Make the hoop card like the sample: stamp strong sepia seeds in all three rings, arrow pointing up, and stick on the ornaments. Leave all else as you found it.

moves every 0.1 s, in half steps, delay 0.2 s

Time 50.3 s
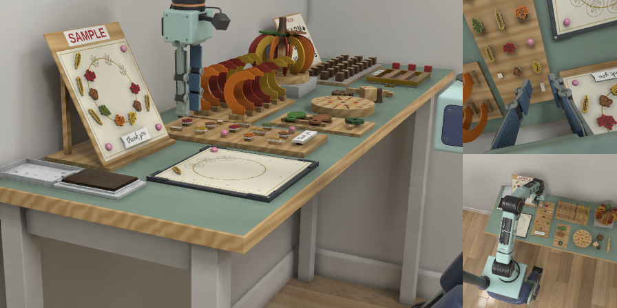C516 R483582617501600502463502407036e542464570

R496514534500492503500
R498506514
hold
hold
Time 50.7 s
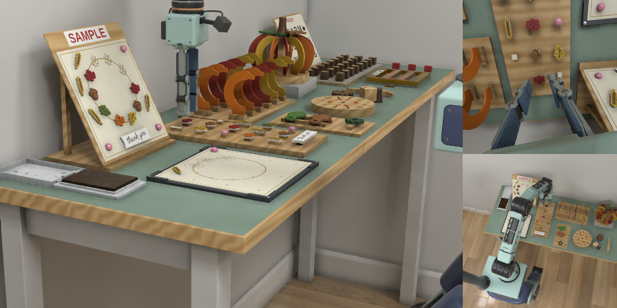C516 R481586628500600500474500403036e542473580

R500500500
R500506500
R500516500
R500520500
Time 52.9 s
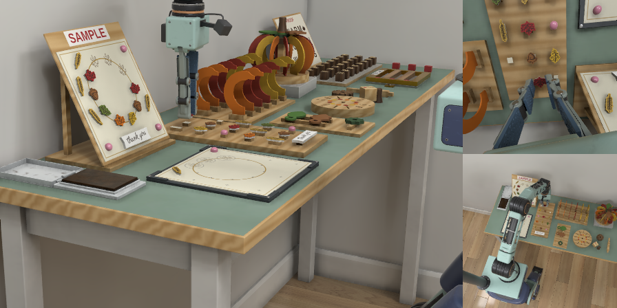C516 R482586623500600501474501404025e542470577

R512498395
R510500396
R509502394
R509502394
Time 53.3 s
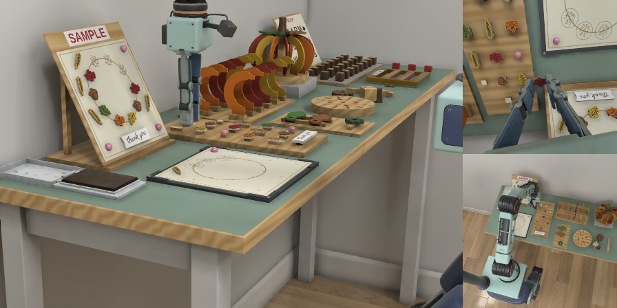C516 R484584601500600501473501404025e544460565

R510504396
R512506397499502498500
R510508399
R509512404
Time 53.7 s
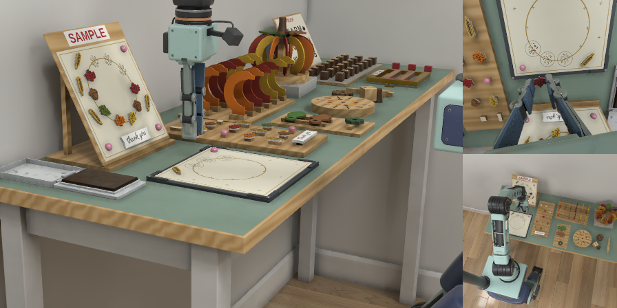C516 R487585579500600501473501404025e545454553

R509516420
R506518445
R502514470
hold
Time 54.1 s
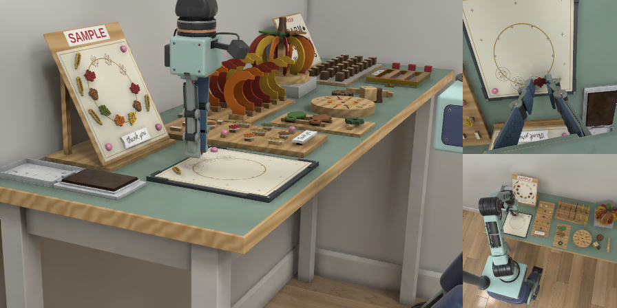C516 R490587558501600501472501404025e546451543

R500502497
hold
R500500500
R500504500
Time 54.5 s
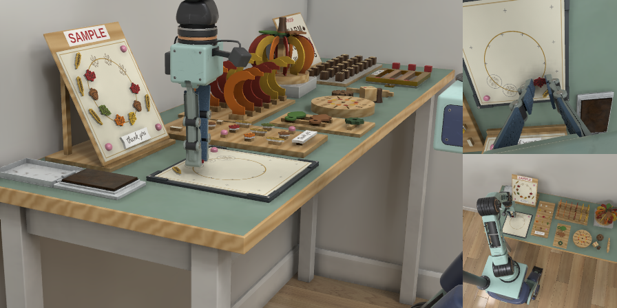C516 R490589555501600501472501404025e545452541

R500514500
R500518500
R498516501
R500510500
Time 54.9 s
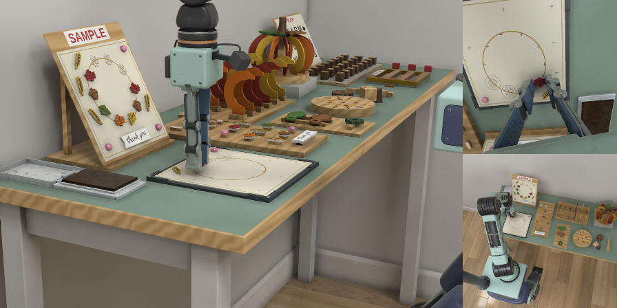C516 R490591555501600501472501404025e544453541

R500508500
hold
hold
R500504500500500500510
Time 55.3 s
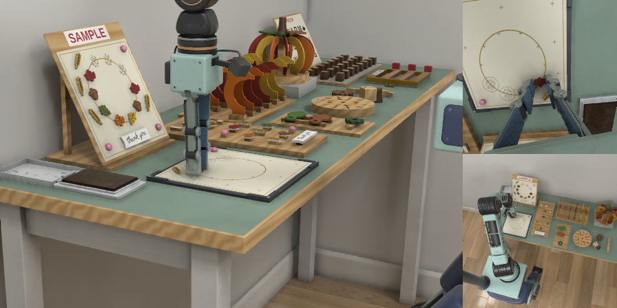C516 R490593555501600501472501404025e543454542

R500504500500500500509
hold
hold
R500496500
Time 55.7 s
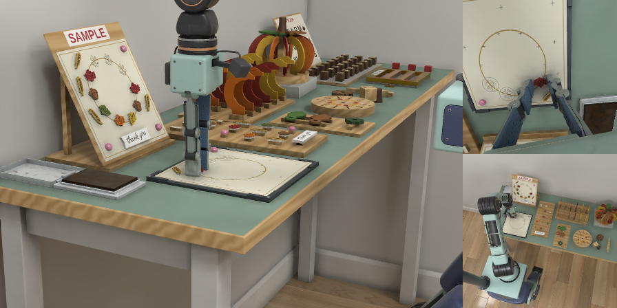C516 R490593555501600501472501404033e543454542

R500488500
R501484512506500505500
R503486533519500511500
R501494534520500512500
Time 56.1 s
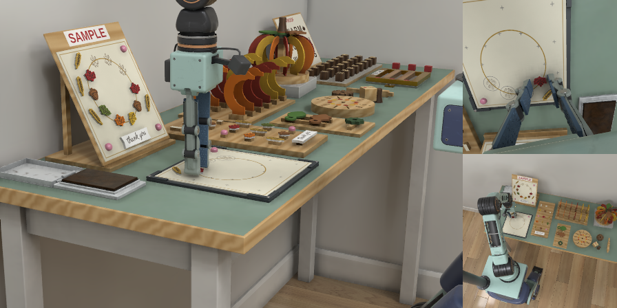C516 R490591555501600501472501404034e544453542

R499502518512500506500
R499504506
R498504501
R500504500
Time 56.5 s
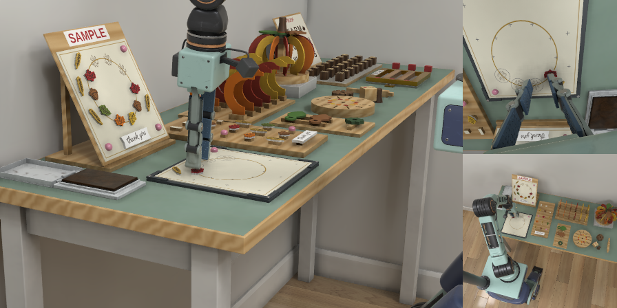C516 R490591560494599512472510405034e546451537

R500506500
R500504500
R500500500
hold
hold
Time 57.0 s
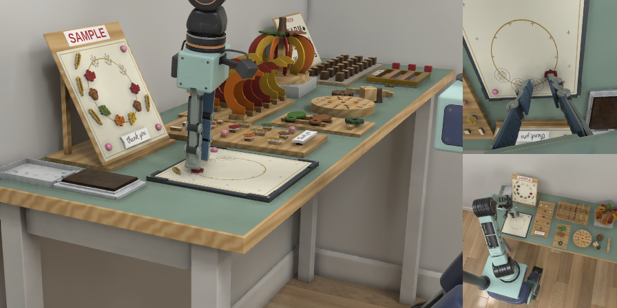C516 R490591560494599512472510405034e545451537

R500502500
R500504500
R500500500
R500490500
R500484500
hold
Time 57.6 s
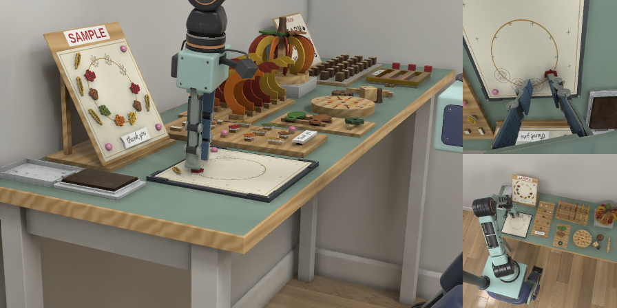C516 R490591560494599512472510405034e545451537

hold
R500500500
hold
R505492509498500501487
R510478525498502501500
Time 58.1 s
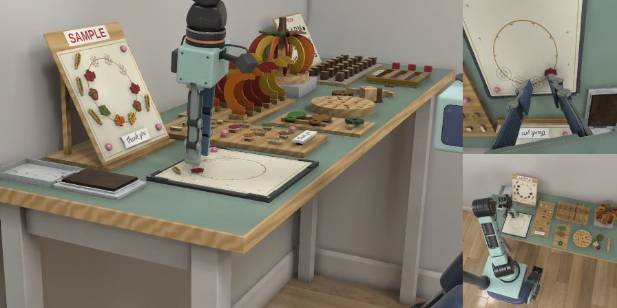C516 R490589560494599512472510405034e547450536

R516470551497504500500
R523472576496504498500
R526480589495506496500
R529486594495506496500
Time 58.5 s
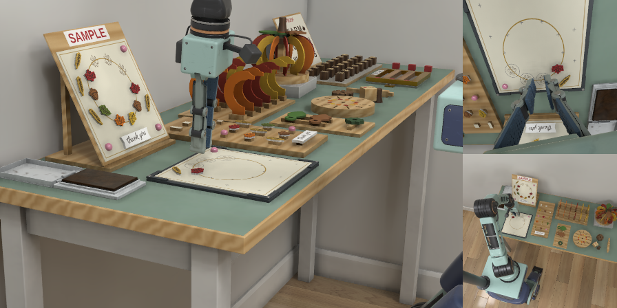C516 R492585566494599511470509405021e550448540

R529490594496506498500
R531494595496506498500
R529498594496506498500
R529500594496506498500
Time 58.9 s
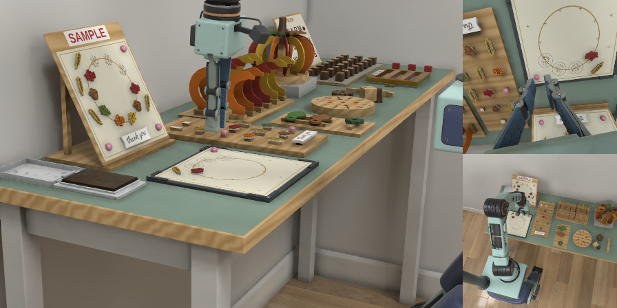C516 R498581586497600507467505406021e553447553

R529502594496506498500
R529504594498506497500
R529508589498506497500e498526547
R528512585496506498500e497530548
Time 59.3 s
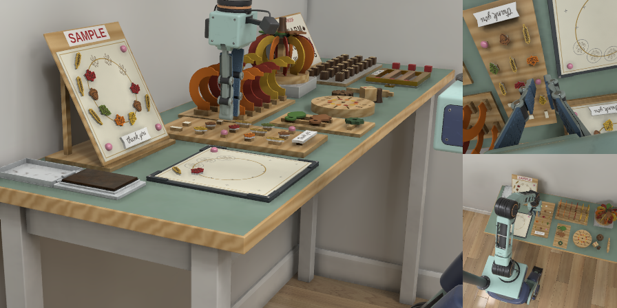C516 R504581606498600503462502407021e555449565

R521516570496504498500
R514518547
R507514522500502500500
R503506508
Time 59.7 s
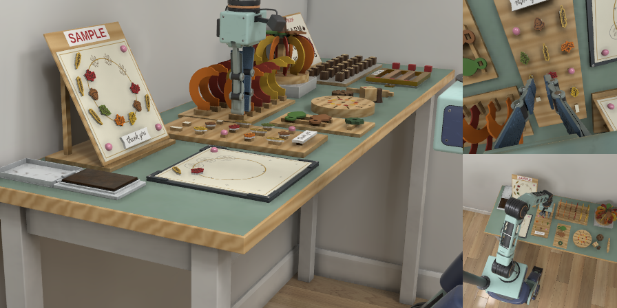C516 R509584624501600500459500409021e554455576

hold
R500500500
hold
R500506500
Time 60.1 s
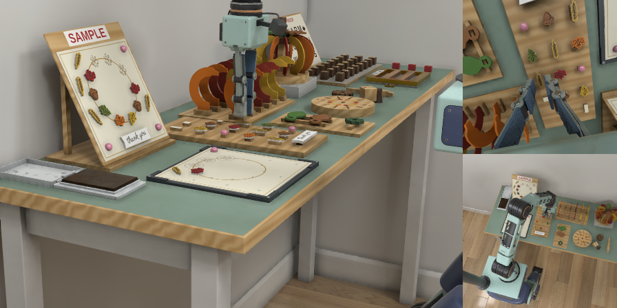C516 R510586627501600500458500409021e554457578

R500516500
R500520500
R500520500
R500514500
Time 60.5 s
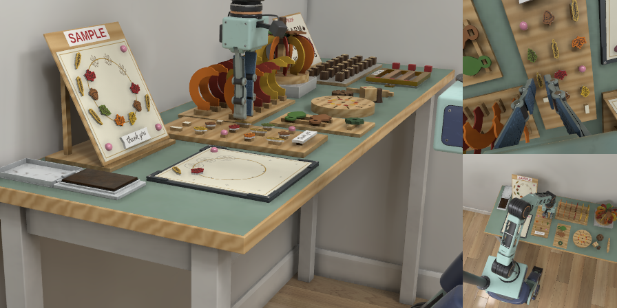C516 R510587627501600500458500409021e553458578

hold
hold
R500500500502500499500
hold
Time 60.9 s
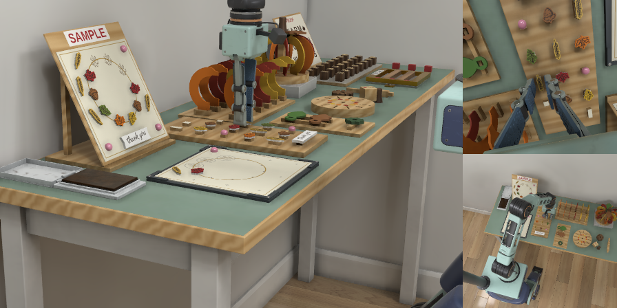C516 R510590627501600500458500409021e552460579

hold
R500500500500500500487
hold
hold
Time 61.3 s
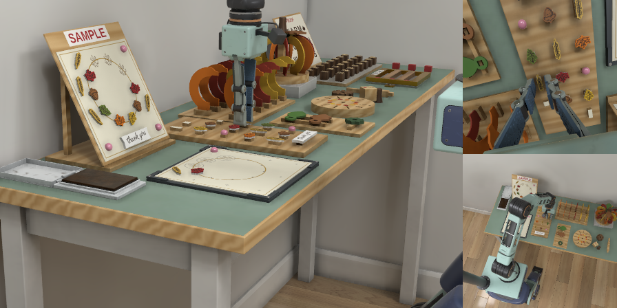C516 R510590627501600500458501409021e552460579

hold
hold
hold
R498490491500498500497
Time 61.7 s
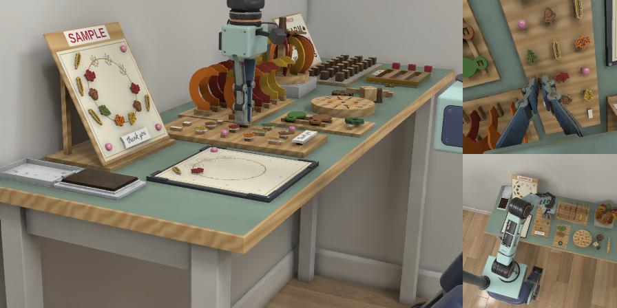C516 R510590627501600500458501409009e552460579

R497474477500496500500
R495468451500494500500
R493480419500490500500
R489492397500486500500
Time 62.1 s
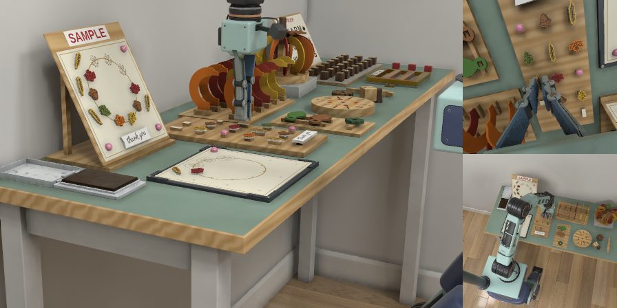C516 R510587624501600501460501408009e553457577

R488496393500486500500
R488498393499486498500
R488498390497486500500
R490500392498486501500
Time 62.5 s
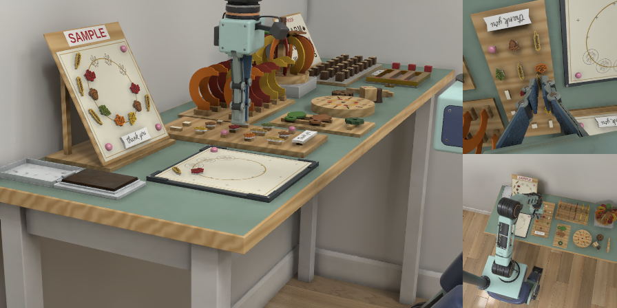C516 R508584602501600501469501405009e555450566

R490502392499486498500
R490502392499486498500
R490504392499486498500
R488504393498486501500
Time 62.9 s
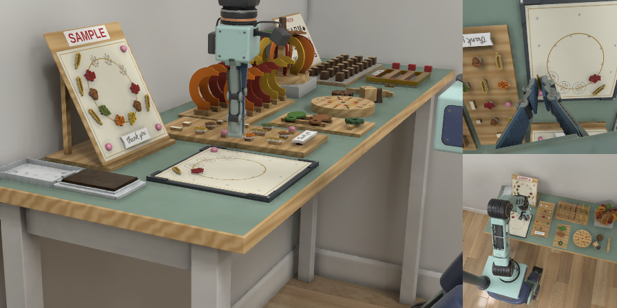C516 R506585579501600501479501402009e555446555

R488506393498486501500
R489508395500486500500
R491512401500488500500
R492516418499490498500
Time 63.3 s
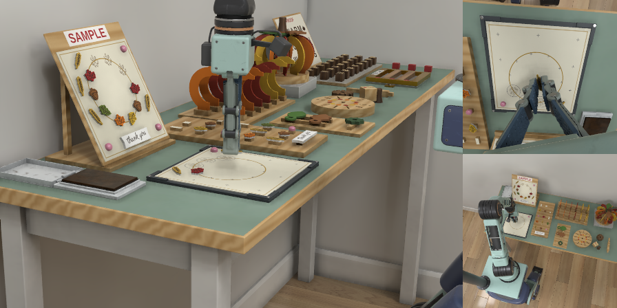C516 R504586556500600501489501401009e555444545

R493518442497492500500
R497514470
hold
R500500497
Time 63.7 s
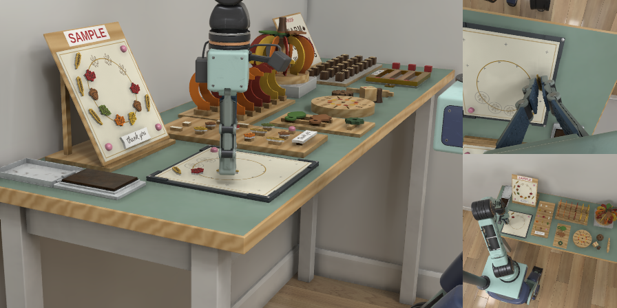C516 R503589540501600501496501400009e552446537

hold
hold
R498508501500498500500
R500516500
R500518500
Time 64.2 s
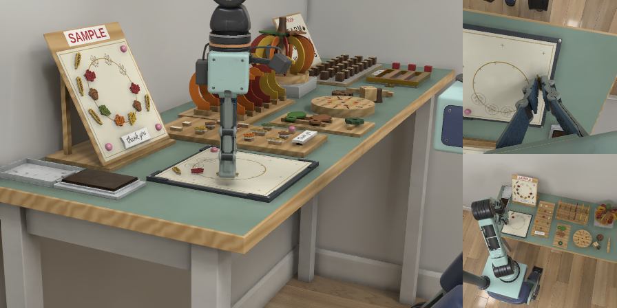C516 R503589539501600500496500400009e552446536

R500512500
R498508501
R500506500
R500504500
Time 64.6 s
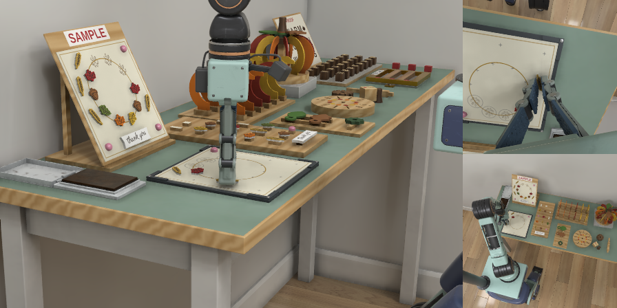C516 R503592539501600500497500400009e550448536

hold
hold
R500502500500500500509
hold
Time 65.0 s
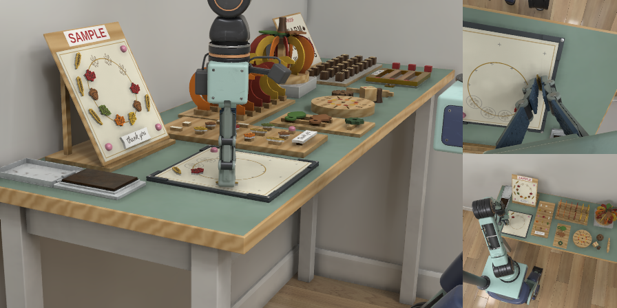C516 R502593539500600500497500400009e549448537

hold
hold
R500496500
R500486500
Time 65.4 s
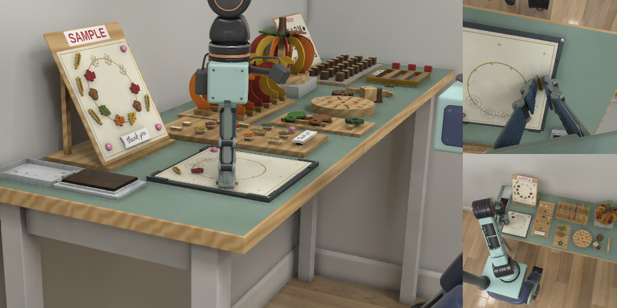C516 R502593539500600500497500400018e549448537

R505484506505500494500
R510490520514500482500
R509498521515500481500
R504502512510500490500
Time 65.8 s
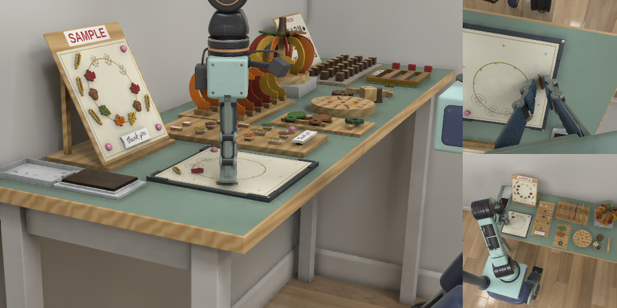C516 R503591540504600503497503400018e550447536

R501504504503500498500
R501506502
R500506500
R500504500
